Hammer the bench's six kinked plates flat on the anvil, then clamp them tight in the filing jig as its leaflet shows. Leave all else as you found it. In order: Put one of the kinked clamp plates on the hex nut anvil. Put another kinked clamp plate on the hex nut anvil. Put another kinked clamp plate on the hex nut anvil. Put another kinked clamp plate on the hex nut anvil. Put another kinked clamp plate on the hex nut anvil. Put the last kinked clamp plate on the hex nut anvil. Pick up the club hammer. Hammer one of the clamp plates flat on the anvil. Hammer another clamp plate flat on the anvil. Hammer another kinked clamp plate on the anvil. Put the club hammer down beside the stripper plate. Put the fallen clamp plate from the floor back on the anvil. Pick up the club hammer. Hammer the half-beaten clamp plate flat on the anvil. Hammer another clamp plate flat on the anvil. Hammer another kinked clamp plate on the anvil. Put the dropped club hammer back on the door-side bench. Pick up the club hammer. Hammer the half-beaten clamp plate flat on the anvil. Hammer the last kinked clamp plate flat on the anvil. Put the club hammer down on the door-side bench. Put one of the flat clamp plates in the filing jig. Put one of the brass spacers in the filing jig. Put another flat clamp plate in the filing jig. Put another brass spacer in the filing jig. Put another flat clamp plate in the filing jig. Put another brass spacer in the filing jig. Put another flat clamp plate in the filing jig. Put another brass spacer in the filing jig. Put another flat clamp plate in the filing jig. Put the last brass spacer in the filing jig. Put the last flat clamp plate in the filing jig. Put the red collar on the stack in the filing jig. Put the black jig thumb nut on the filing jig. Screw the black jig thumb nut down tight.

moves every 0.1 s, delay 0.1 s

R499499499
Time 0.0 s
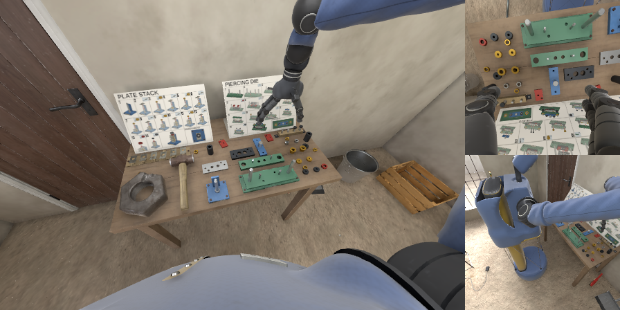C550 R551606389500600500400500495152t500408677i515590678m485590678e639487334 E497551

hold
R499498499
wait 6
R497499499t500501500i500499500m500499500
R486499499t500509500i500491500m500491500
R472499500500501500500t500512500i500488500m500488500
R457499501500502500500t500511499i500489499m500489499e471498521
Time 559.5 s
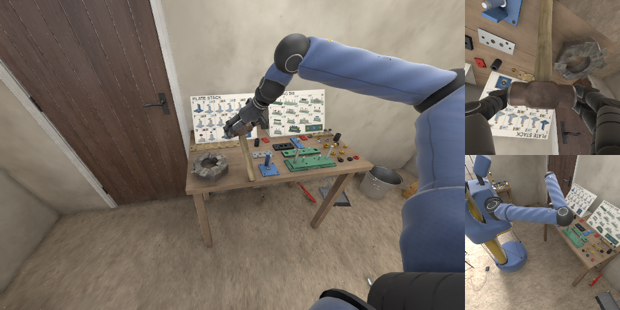C538 R509586410471584546415499448109t500433676i515565678m485565678e638526356 E486538

R496506518492507494500e475474511
R497507519491507494500e473474511
R498507520491507495500e475476509
R499508520490507495500e475476508
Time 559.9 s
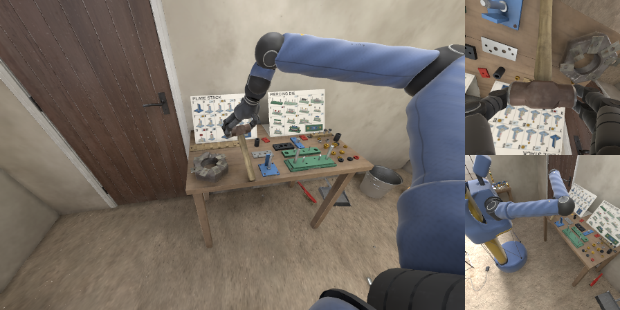C538 R508592418482591537410499457109t500433676i515565678m485565678e627516360 E486538

R500509520490507495500e475479508
R501510519490507496500e473481508
R502511519490507496500e472482508
R503512519490506496500e471483508
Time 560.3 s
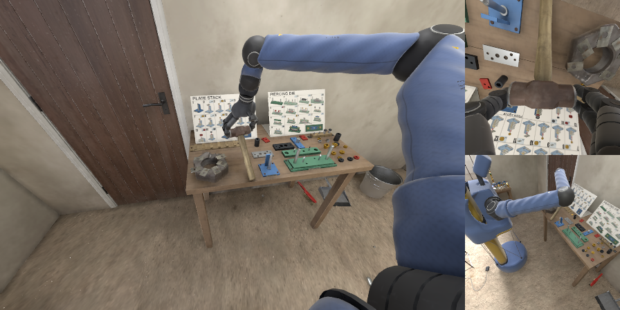C538 R509599427490597524406499467109t500433676i515565678m485565678e615507364 E486538

R503512518490506496500e470486509
R504513517490506496500e469487509
R504514516491506497500e469488508
R504513515491505497500e468491509
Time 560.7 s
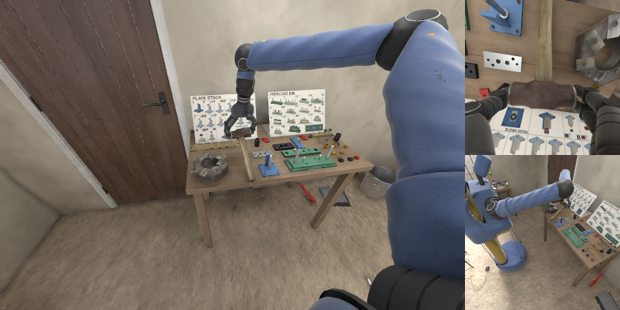C538 R511608435497600508403499476109t500433676i515565678m485565678e603501367 E486538

R504513514490504497500e469501512
R501514513490502498500e468507514
R498515511491501498500e467511515
R497514509491500497500e462507513
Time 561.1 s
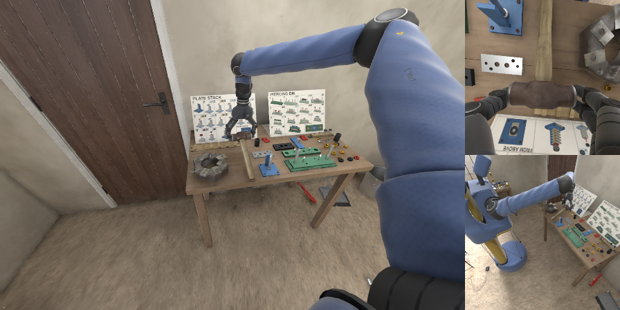C538 R512615440500600495402499479109t500433676i515565678m485565678e591503372 E486538

R497514508491500497500e458503511
R497513508492500498500e459507512
R498513507492500498500e462512512
R498513506492500498500e462518513
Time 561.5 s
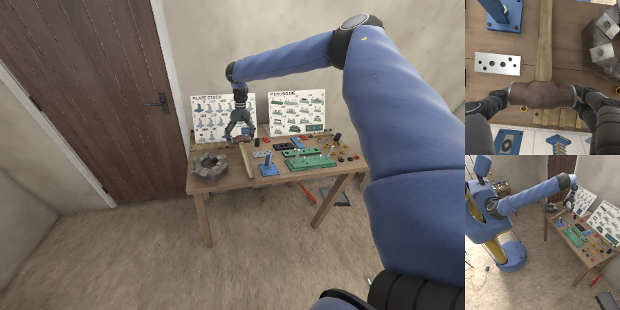C538 R512623443503598481402499479109t500433676i515565678m485565678e576505376 E486538

R498513505492500498500e460519512
R498512504493500498500e458514509
R498511503494500498500e455511508
R499509502494500497500e457513506
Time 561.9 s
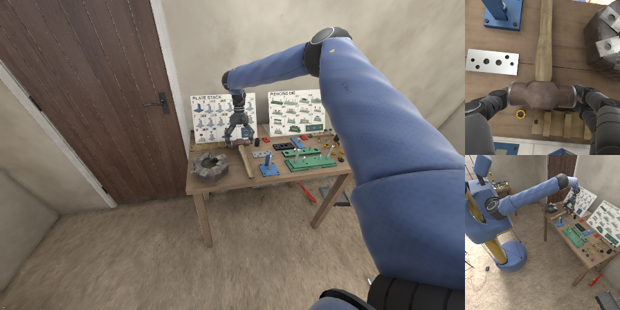C538 R511630445505595470402499479109t500433676i515565678m485565678e562510379 E486538

R499508502495500498500e460517507
R499506501496500499500e469516505
R499502500497500499500e475513503
R499499499e480508502
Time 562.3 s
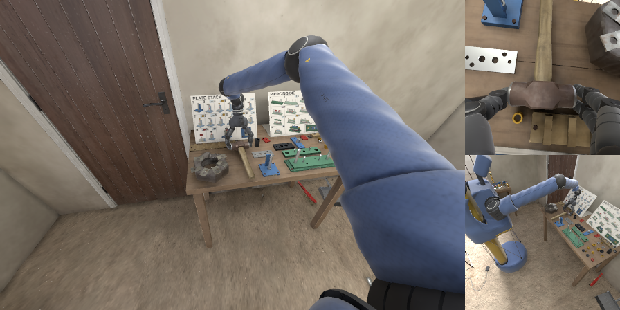C538 R511635446507593464402499479109t500433676i515565678m485565678e552514381 E486538

R499498499499500499500e482506501
Re485506501
Re489506501
hold
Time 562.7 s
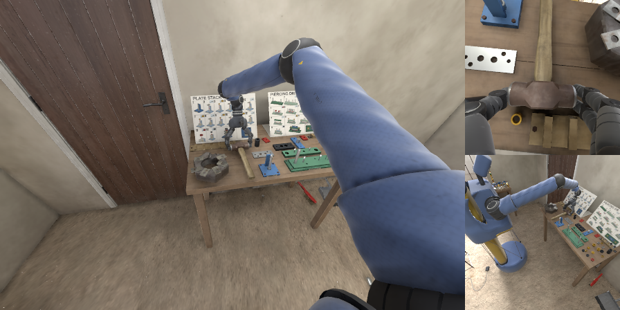C538 R511635446507593463402499479109t500433676i515565678m485565678e549515381 E486538

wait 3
R500495498
R500495497
hold
hold
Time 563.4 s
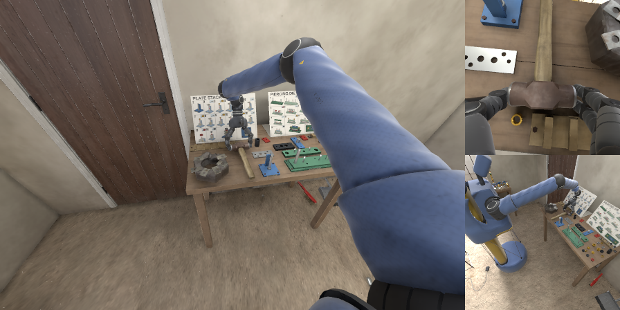C538 R511635446507593463402500479109t500433676i515565678m485565678e550515381 E486538

hold
R500496498e491505501
R500498498e492506501
R500498498e492505501
R500497499e491507502
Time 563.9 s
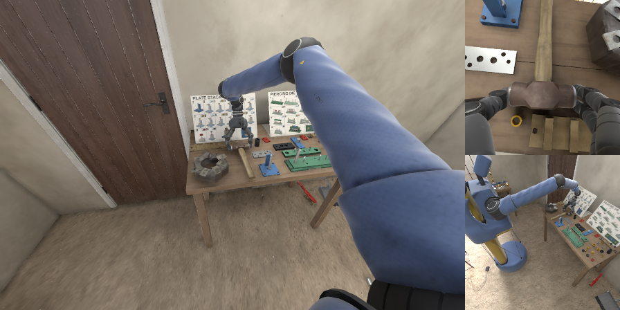C538 R511636446507593463402499479109t500433676i515565678m485565678e550515381 E486538

R499496499e493506501
Re492506501
hold
hold
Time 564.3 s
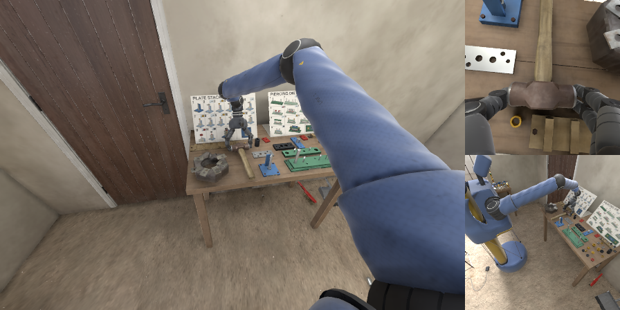C538 R511636446507593463402499479109t500433676i515565678m485565678e550515381 E486538

hold
R500496498
R500497498
hold
R499496499
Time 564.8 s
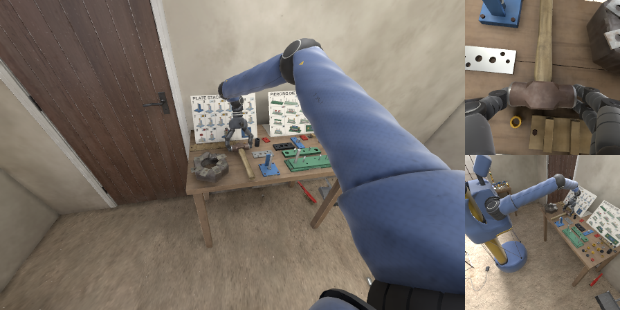C538 R511637446508593463402500479109t500433676i515565678m485565678e550515381 E486538

hold
hold
R499495499
hold
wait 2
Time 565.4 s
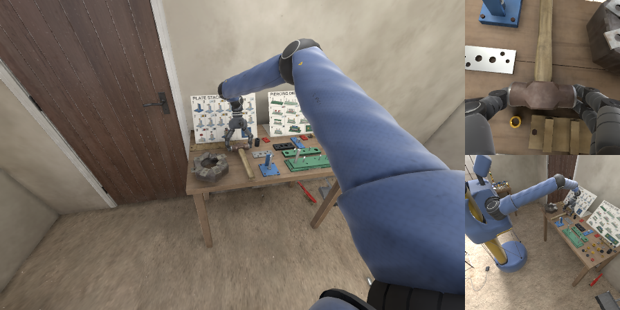C538 R511637446508593463402500479110t500432676i515565678m485565678e549515381 E486538

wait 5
R499498498t500516501i500488501m500487501
Rt500499500i500500501m500500501
Rt500499500i500501500m500501500
Rt500498500i500503500m500503500
Rt500498500i500504500m500504500
Rt500496500i500505500m500505500
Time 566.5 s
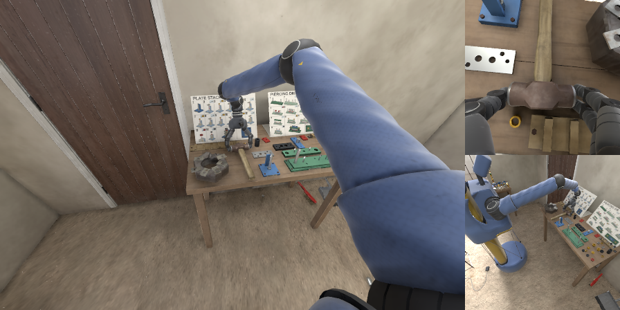C538 R511636446507593463402500479115t500429676i515567678m485567678e549515381 E486538

Rt500497500i500503500m500503500
Rt500499500
Rt500501500
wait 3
R501492497
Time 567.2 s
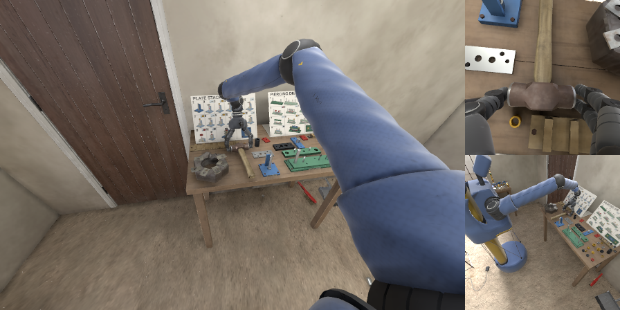C538 R511636446507593463402500479120t500428676i515570678m485571678e549515381 E486538

R502480494
R501467490e501474491
R498459485500498501500e502465487
R492459481503493502500
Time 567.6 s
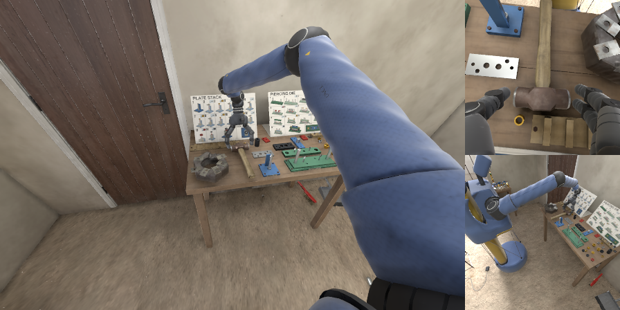C538 R511625442507593464402499478120t500428676i515570678m485571678e552504378 E486538

R486465478507485505500
R482471476511478507500e538471486
R481474476513475509500e541474485
R481475477513475509500e539477484
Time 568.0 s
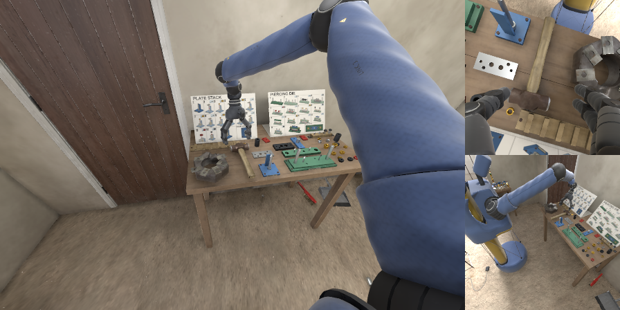C538 R505613434507598479413496452120t500428676i515570678m485571678e567490371 E486538

R481475477513475509500e538483485
R481476478511479508500e535491489
R483478480508484506500e530500494
R488484486505489504500e521505498
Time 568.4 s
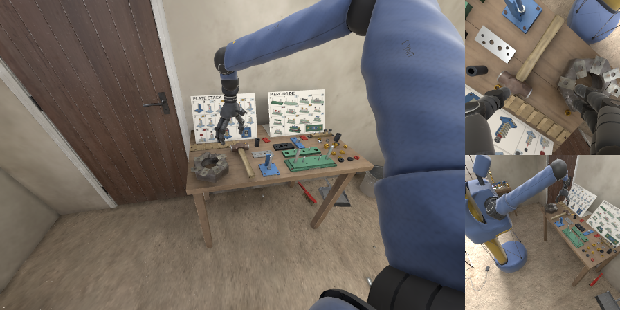C538 R496603425500600498434498425120t500428676i515570678m485571678e581484366 E486538

R494492493
R498497497500499501500
hold
hold
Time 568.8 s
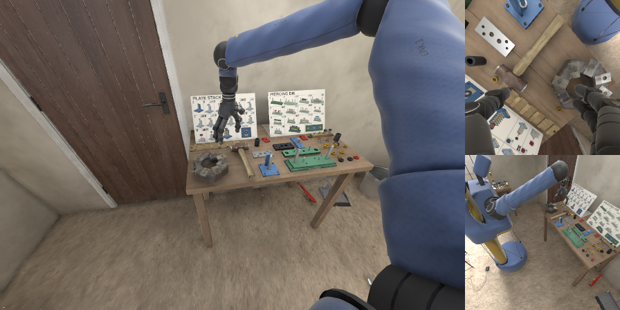C538 R495602424498600498436498423120t500428676i515570678m485571678e584485365 E486538

hold
hold
R499499500
hold
hold
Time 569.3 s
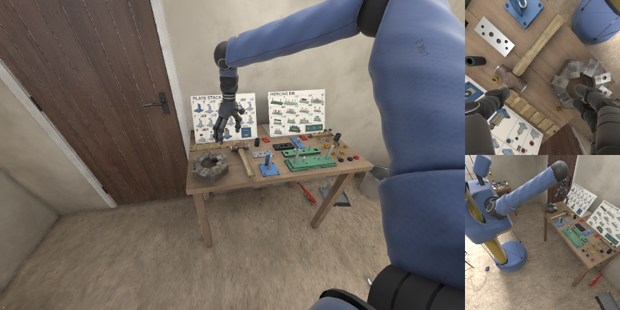C538 R495602425498600498436498423120t500428676i515570678m485571678e584485365 E486538

hold
Rt500499501i500501500m500501500
Rt500494502i500506501m500506501
Rt500488502i500512501m500512501
Rt500484500i500516500m500512501
Rt500491499m500512499
Rt500493499i500508499m500508499
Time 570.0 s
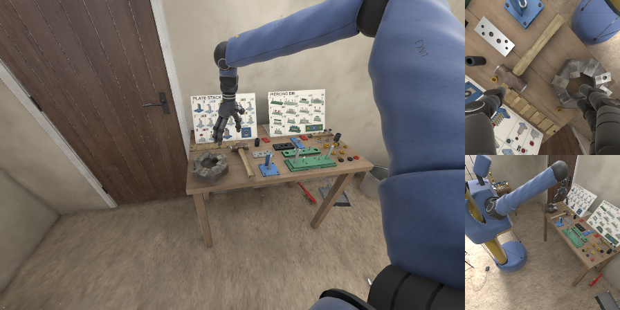C538 R495602425498600498436498424149t500413678i515585679m485584679e584485365 E486538

Rt500496499m500505499
hold
hold
R490500490500496500500t500508500i500491500m500492500
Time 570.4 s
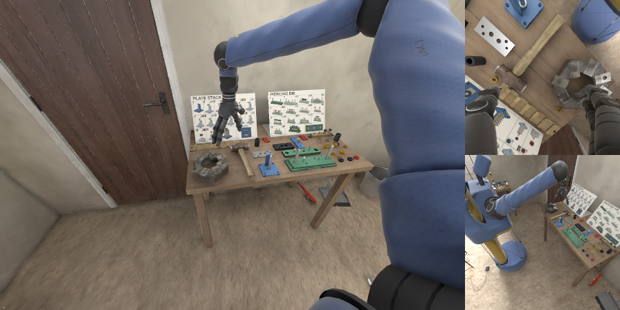C538 R495602425498600498436498424152t500408677i515591678m485590678e584485365 E486538

R480501481500490500500t500512500i500488500m500488500
R473502476501485500500t500511500i500489500m500489500
R471502475501482500500t500509499i500490499m500490499
R472503474500480500500t500507500i500489500m500489500e479495501
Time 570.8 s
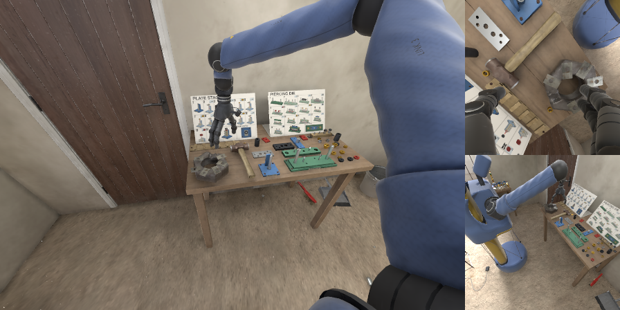C538 R487603418499600499448498414135t500420677i515578678m485578679e579484366 E486538

R472503474500478500500t500506500i500489500m500489500
R472503475500477500500t500506500i500488500m500488500
R472502475500476500500t500507500i500489500m500489500
R473503475500476500500t500507500i500489500m500489500
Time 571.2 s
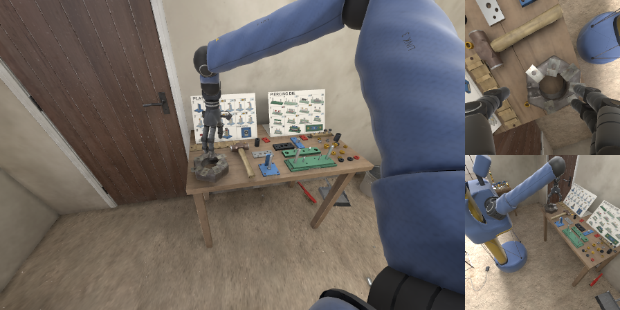C538 R476605408500600498478498402113t500429677i515564678m485564678e569480366 E486538

R472503474500476500500t500508500i500488500m500488500e477494499
R472503474500478500500t500509500i500488500m500488500e476494499
R472503474500479500500t500509500i500488496m500488496e476496499
R473505475500481500500t500509500i500488490m500488490e477499500
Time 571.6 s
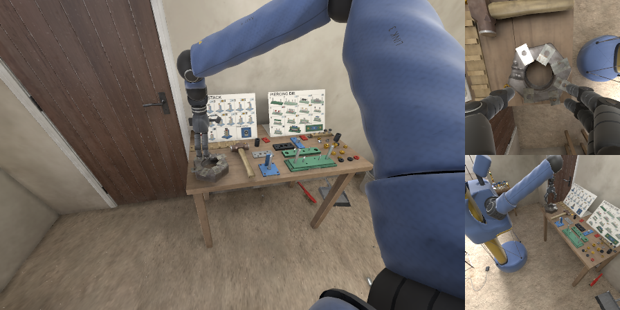C538 R465607397501600499512499401089t500438677i515550678m485550678e559477365 E486538

R475507477500484500500t500509499i500487483m500487483e478501501
R480514481500490501500t500509500i500489486m500489486e482507505
R487521487500495501500t500511494i500490492m500490492
R494522494t500512488i500491497m500492497
